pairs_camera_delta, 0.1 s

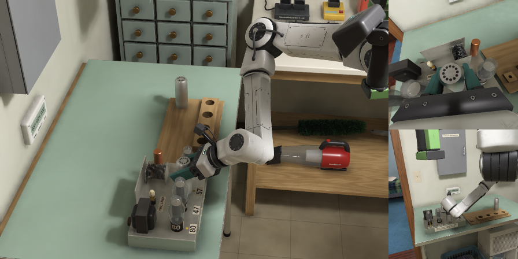R -42 114 1731, -76 32 56, 30 -59 75, 46. Base. Camera 1270, -1 -79 -61

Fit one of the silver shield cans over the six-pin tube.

position x=+0 y=+5 z=+4 rotation rx=+0.0 ry=+0.1 rz=-0.1 grip=-10 | base forward=+0 left=+0 turn_left=+0.0
